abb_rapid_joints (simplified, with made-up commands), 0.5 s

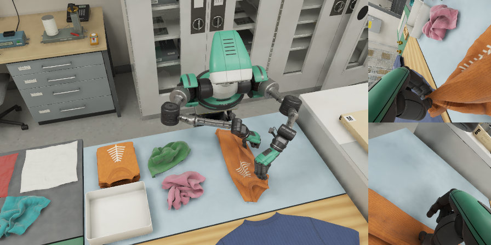R joints 130 32 -98 102 122 -55 -30, 490 52 843, 0 0 -100, -6 100 0, 17, tips 15 24 125, 15 69 126, 6 43 74, -10 40 66, -22 39 60. L joints 119 17 -72 55 98 -69 -58, 737 14 937, 43 2 -90, -5 100 0, 0, tips 10 -49 120, 18 -58 125, 2 -58 126, -12 -51 121, -28 -53 109. Torso joints 76. Base. Camera 1444 -477 2077, -69 13 -71, 19 98 -1
T_ROB_R: MoveAbsJ [129.5,31.6,-97.9,102.3,122.4,-54.7,-29.6], v10, fine, tool0;
T_ROB_R: g_MoveTo 17.2;
T_ROB_R: Set_thumb [14.9,24.0,124.6];
T_ROB_R: Set_index [15.2,69.0,125.5];
T_ROB_R: Set_middle [6.1,43.4,74.0];
T_ROB_R: Set_ring [-9.7,40.2,66.3];
T_ROB_R: Set_little [-21.5,39.3,59.9];
T_ROB_L: MoveAbsJ [119.1,17.4,-72.1,55.4,98.2,-68.6,-57.8], v10, fine, tool0;
T_ROB_L: g_MoveTo 0.0;
T_ROB_L: Set_thumb [9.7,-49.0,120.1];
T_ROB_L: Set_index [18.0,-57.5,125.3];
T_ROB_L: Set_middle [2.4,-58.0,126.1];
T_ROB_L: Set_ring [-12.3,-50.8,121.4];
T_ROB_L: Set_little [-27.9,-53.3,109.0];
Set_torso [76.4];
Set_base [0.0,0.0,0.0];

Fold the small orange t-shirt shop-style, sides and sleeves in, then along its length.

T_ROB_R: MoveAbsJ [128.8,31.9,-100.0,102.9,121.5,-52.4,-30.0], v40, fine, tool0;
T_ROB_R: g_MoveTo 17.7;
T_ROB_R: Set_thumb [14.6,23.6,124.9];
T_ROB_R: Set_index [14.9,69.3,125.5];
T_ROB_R: Set_middle [6.0,43.2,73.6];
T_ROB_R: Set_little [-21.4,39.3,60.0];
T_ROB_L: Set_thumb [19.9,-74.8,105.0];
T_ROB_L: Set_index [19.7,-37.3,116.6];
T_ROB_L: Set_middle [4.6,-45.7,119.9];
T_ROB_L: Set_ring [-12.3,-51.4,121.4];
T_ROB_L: Set_little [-27.8,-53.7,109.0];
